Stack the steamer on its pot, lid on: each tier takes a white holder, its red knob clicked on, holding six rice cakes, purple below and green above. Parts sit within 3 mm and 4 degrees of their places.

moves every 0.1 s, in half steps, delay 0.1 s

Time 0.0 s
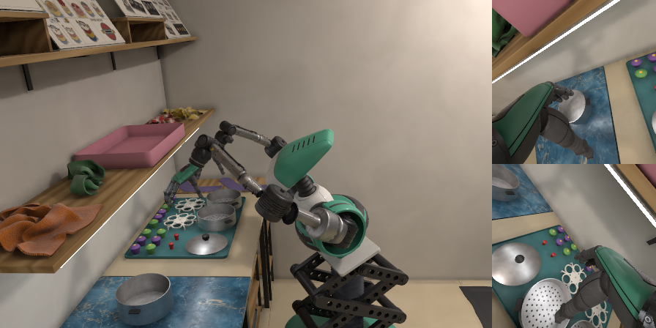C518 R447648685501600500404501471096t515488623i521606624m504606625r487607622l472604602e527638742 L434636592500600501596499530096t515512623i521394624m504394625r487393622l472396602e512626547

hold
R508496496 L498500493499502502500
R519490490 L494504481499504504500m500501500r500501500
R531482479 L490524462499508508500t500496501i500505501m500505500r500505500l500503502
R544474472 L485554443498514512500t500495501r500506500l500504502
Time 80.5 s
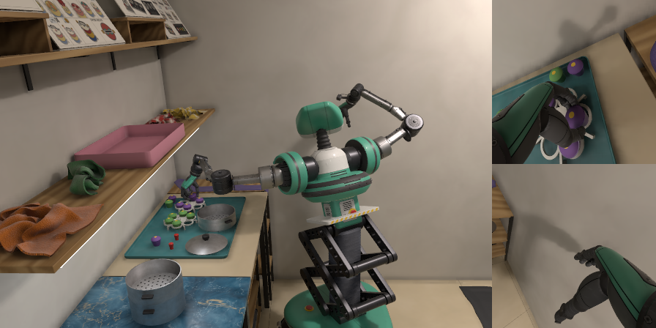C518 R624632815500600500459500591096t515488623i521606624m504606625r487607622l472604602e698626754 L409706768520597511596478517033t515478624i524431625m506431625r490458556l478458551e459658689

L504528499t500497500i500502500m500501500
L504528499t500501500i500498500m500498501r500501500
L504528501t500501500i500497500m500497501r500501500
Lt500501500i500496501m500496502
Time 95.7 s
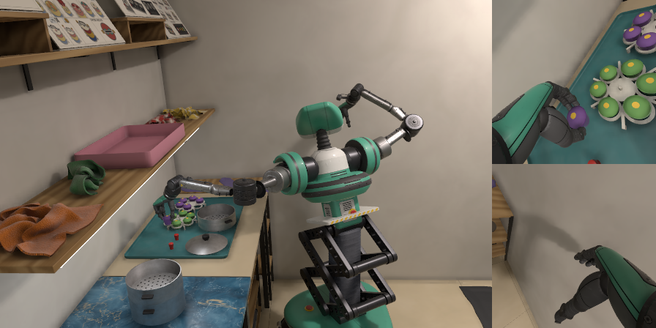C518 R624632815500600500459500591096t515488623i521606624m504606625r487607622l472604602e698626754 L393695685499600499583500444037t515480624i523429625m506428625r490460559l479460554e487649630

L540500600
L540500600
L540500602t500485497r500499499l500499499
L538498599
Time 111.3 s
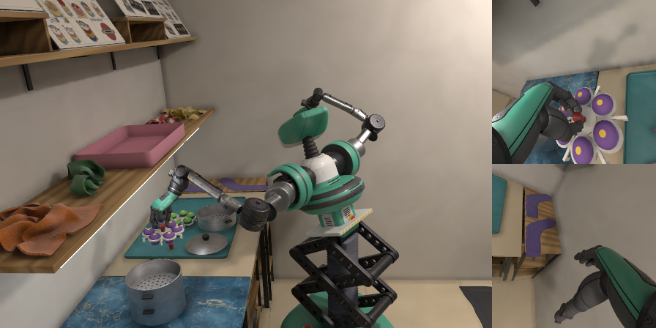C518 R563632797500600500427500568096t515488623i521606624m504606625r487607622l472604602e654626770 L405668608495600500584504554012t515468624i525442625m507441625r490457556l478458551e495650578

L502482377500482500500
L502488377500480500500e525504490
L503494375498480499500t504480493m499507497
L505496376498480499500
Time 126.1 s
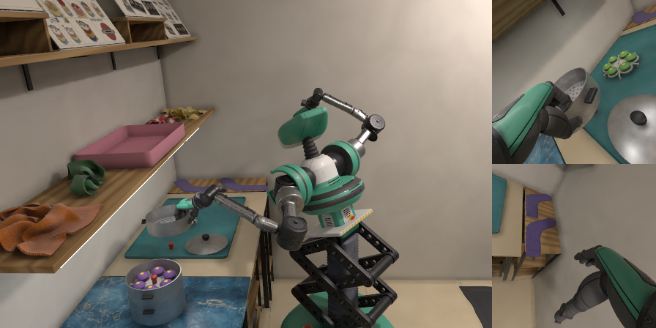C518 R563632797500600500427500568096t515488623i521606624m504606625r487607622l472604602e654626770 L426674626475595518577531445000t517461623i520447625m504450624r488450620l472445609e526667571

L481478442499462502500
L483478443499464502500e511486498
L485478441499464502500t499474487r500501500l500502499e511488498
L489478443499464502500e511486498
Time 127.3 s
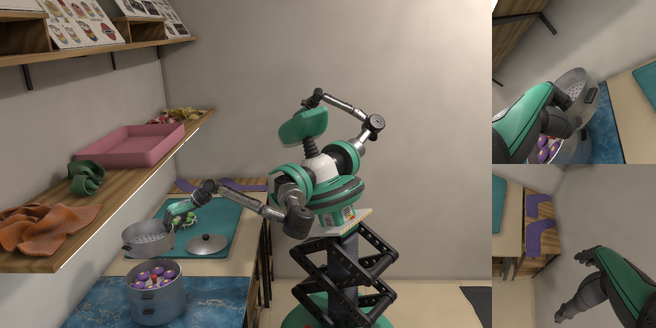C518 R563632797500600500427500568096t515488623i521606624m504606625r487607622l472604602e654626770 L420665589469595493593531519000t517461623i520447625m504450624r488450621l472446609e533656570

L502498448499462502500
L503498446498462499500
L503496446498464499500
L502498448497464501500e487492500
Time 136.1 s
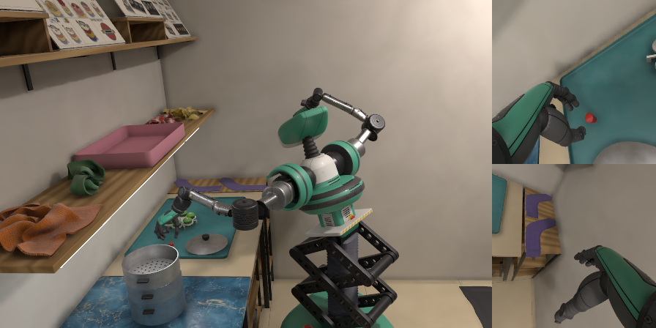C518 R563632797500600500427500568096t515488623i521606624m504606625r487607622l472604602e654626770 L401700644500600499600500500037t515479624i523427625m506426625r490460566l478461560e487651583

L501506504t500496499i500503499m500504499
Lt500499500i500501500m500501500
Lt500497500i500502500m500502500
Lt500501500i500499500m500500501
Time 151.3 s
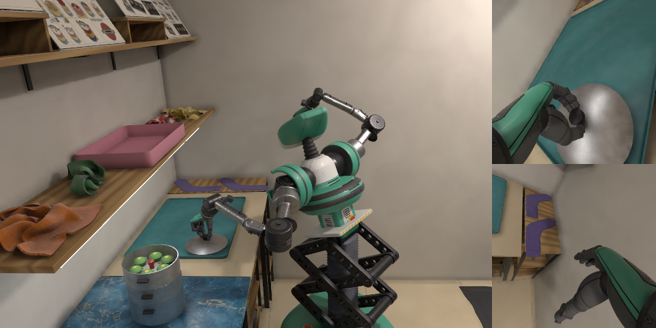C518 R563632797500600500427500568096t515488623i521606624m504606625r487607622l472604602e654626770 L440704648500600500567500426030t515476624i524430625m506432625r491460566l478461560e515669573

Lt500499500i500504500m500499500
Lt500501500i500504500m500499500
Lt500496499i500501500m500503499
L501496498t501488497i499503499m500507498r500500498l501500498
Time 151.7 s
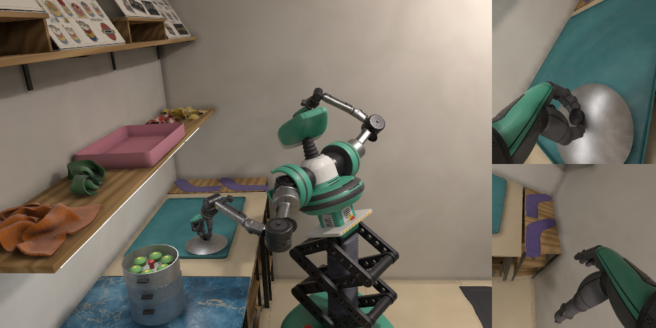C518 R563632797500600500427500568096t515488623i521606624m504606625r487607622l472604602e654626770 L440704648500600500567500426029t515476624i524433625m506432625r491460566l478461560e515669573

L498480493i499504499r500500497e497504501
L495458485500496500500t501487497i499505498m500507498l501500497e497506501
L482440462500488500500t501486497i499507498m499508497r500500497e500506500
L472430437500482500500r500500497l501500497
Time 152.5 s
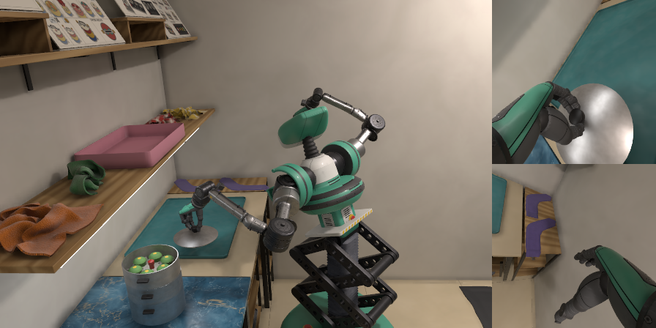C518 R563632797500600500427500568096t515488623i521606624m504606625r487607622l472604602e654626770 L432682629500600501579501439025t515473624i524433625m506434625r490460559l479461554e515668573

L468422412498476499500r500499498l500499498
L470422412498476499500
L470422412498476499500
L471424411499476502500m500511496r500499499l500499499
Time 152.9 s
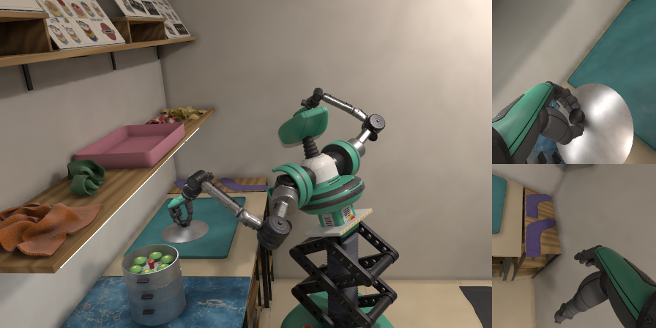C518 R563632797500600500427500568096t515488623i521606624m504606625r487607622l472604602e654626770 L425666610501600501589500454025t515473624i524434625m506433626r490459557l479460552e511666573

L473434405499472502500
L474448397498470499500e476480506
L475470389498466499500r499498499l500499499e479482505
L477486383498464499500e490488503
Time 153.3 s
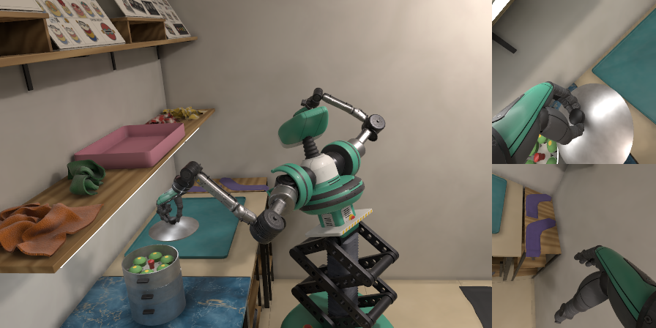C518 R563632797500600500427500568096t515488623i521606624m504606625r487607622l472604602e654626770 L420654589500600502596500473025t515473624i524434625m506434625r490458556l478459551e505660574

L482494381497464501500
L486500380497464501500
L491502386496464501500
L493500397496466499500
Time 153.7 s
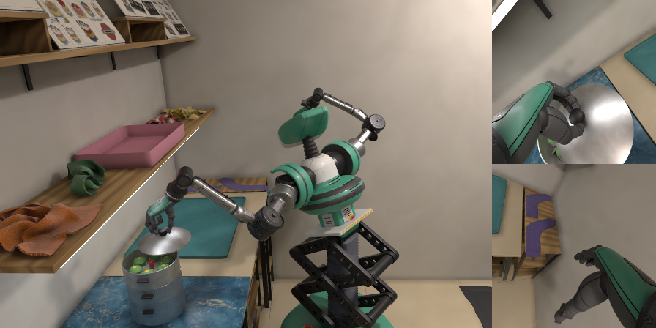C518 R563632797500600500427500568096t515488623i521606624m504606625r487607622l472604602e654626770 L416653564500600502600500499025t515473624i524434625m506434625r490457556l478458551e504657575

L496498422498474499500
L498498448497484501500
L499498474497492501500
L499498491497496501500
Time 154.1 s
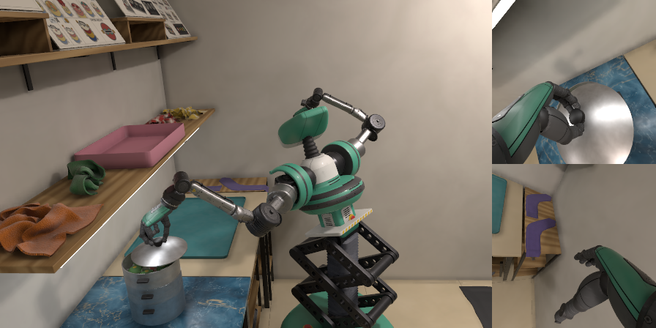C518 R563632797500600500427500568096t515488623i521606624m504606625r487607622l472604602e654626770 L416653549500600502599499515025t515473624i524434625m506434625r490457556l478458551e502654575

hold
hold
L492502499498500499500
L482504496
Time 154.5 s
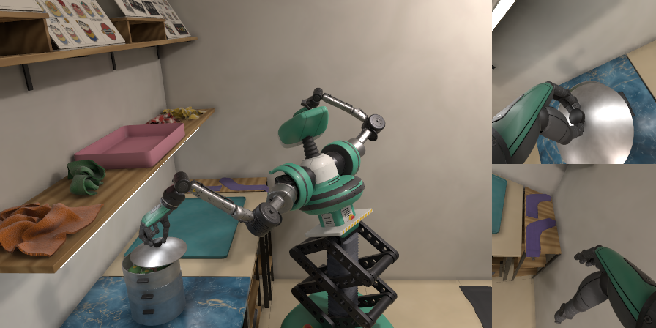C518 R563632797500600500427500568096t515488623i521606624m504606625r487607622l472604602e654626770 L416653548500600501599500516025t515473624i524434625m506434625r490457556l478458551e502654575

L476504496497500501500
L475504493
L477504494497500501500
L481504495497500501500
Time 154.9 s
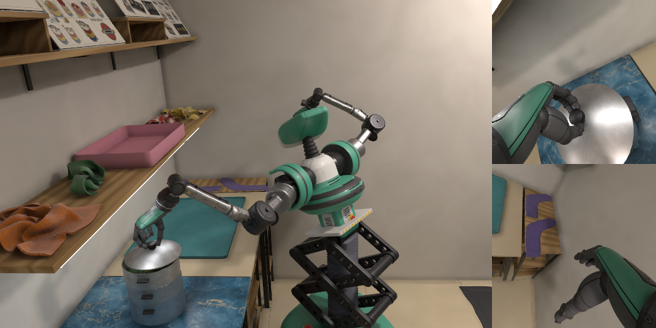C518 R563632797500600500427500568096t515488623i521606624m504606625r487607622l472604602e654626770 L410655547500600500599500516025t515473624i524434625m506434625r490457556l478458551e499652577

L489504496
L496506499
L500508500
L502508501
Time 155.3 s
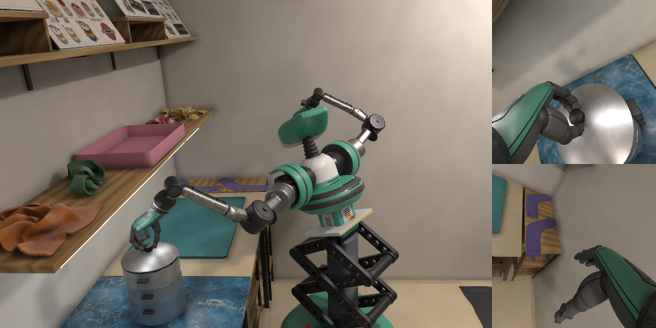C518 R563632797500600500427500568096t515488623i521606624m504606625r487607622l472604602e654626770 L408656546500600498599501516025t515473624i524434625m506434625r490457556l478458551e497652577

L502508501
L502508501
hold
hold
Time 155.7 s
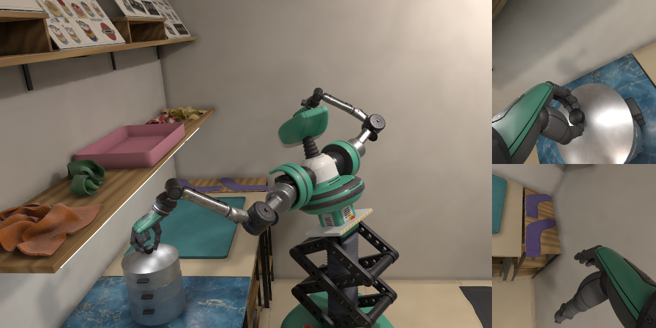C518 R563632797500600500427500568096t515488623i521606624m504606625r487607622l472604602e654626770 L408658547499600498599501516024t514473624i524434625m506433625r490457556l478458551e498653577

hold
Lt501490498i499504499m500506498
L501502498t500499500i500500501m500501500
Lt500501500i500499500m500499500
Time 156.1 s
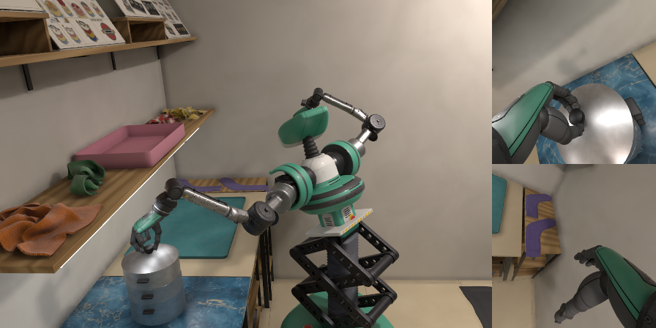C518 R563632797500600500427500568096t515488623i521606624m504606625r487607622l472604602e654626770 L408657547499600498599501516025t514473624i524433625m506433626r490457556l478458551e498653577

Lt500501500i500499500m500498500
Lt500502500i500498500m500498500
L500498500t500502500i500497500m500497500
L500482500t500509500i500491500m500492500r500502504l500501503
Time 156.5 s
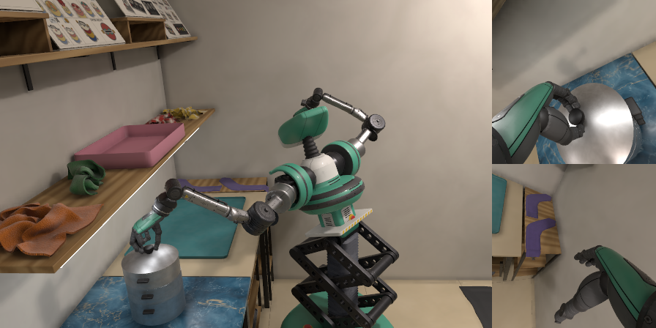C518 R563632797500600500427500568096t515488623i521606624m504606625r487607622l472604602e654626770 L408658546499600498599501516030t514476624i524431626m506431626r490457556l478458551e498653577

L506464502t501502500i500498500m500498500r500501504
L531460509t501505500i500495500m500495500r500502507l501502506
L561464518t501501500i500499500m500499500l501501503e536512483
L584472522t500507500i500493500m500493500r500500504l501502503e555526477
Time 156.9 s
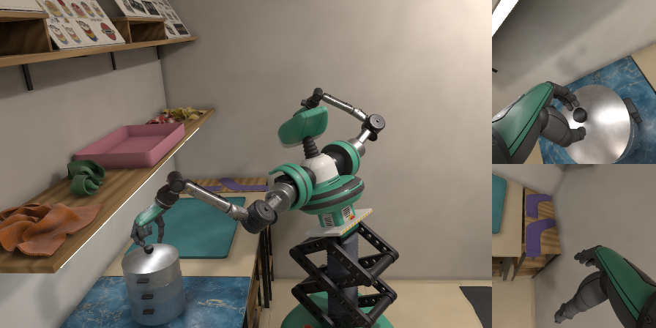C518 R563632797500600500427500568096t515488623i521606624m504606625r487607622l472604602e654626770 L413651548499600498599501516041t515481624i524425626m506425626r490459561l478460556e498651577

L591480525t500501500i500499500m500499500r500500502l501501503
L591484525t500506500i500494500m500494500r500500502
L585486523t500501500i500499500m500499500
L566488518t500507500i500493500m500493500r500500502l500500501e546510491
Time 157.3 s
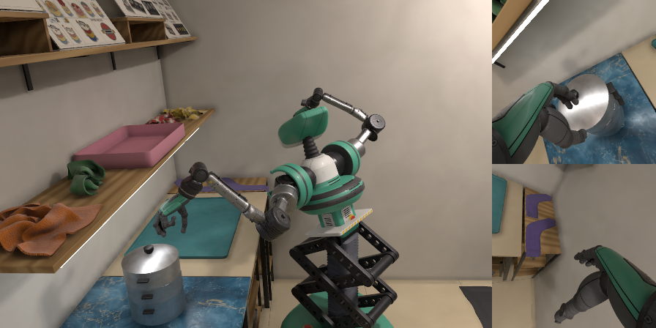C518 R563632797500600500427500568096t515488623i521606624m504606625r487607622l472604602e654626770 L431647553499600498599502517050t515486625i524420626m507420626r490459565l479461559e511657573

L546492513t500509500i500491500m500491500e543496492
L524496509t500509500
hold
hold
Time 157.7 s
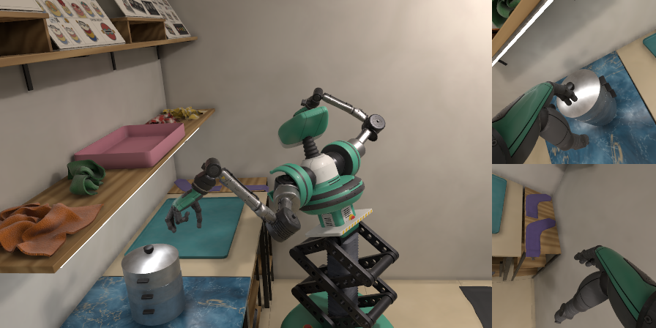C518 R563632797500600500427500568096t515488623i521606624m504606625r487607622l472604602e654626770 L440645556499600498599501517068t515495625i524411626m507411626r490459566l479461560e519658571

hold
hold
hold
hold
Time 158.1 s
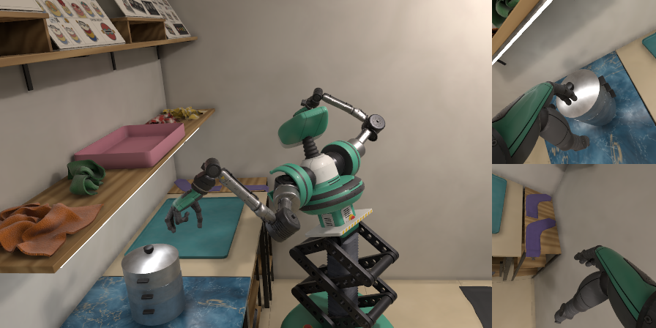C518 R563632797500600500427500568096t515488623i521606624m504606625r487607622l472604602e654626770 L440645556499600498599501516070t515496625i524411626m507411626r490459566l479461560e519658571

hold
hold
hold
hold
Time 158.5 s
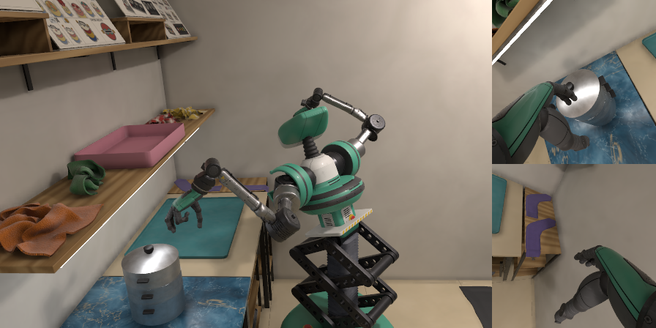C518 R563632797500600500427500568096t515488623i521606624m504606625r487607622l472604602e654626770 L440645556499600498599501516070t515496625i524411626m507411626r490459566l479461560e519658571

hold
hold
hold
hold
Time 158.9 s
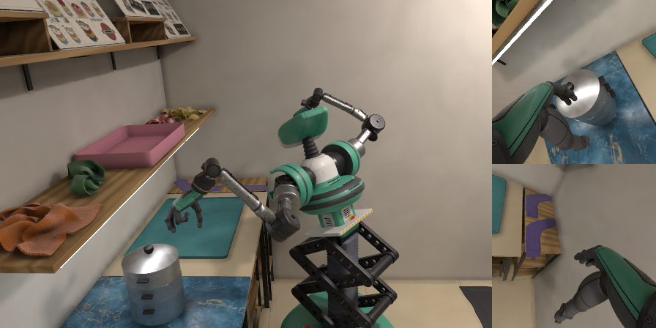C518 R563632797500600500427500568096t515488623i521606624m504606625r487607622l472604602e654626770 L440645556499600498599501516070t515496625i524411626m507411626r490459566l479461560e519658571

hold
hold
hold
hold
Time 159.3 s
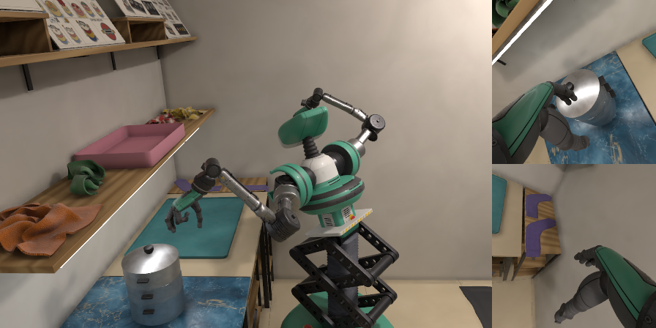C518 R563632797500600500427500568096t515488623i521606624m504606625r487607622l472604602e654626770 L440645556499600498599501516070t515496625i524411626m507411626r490459566l479461560e519658571

done
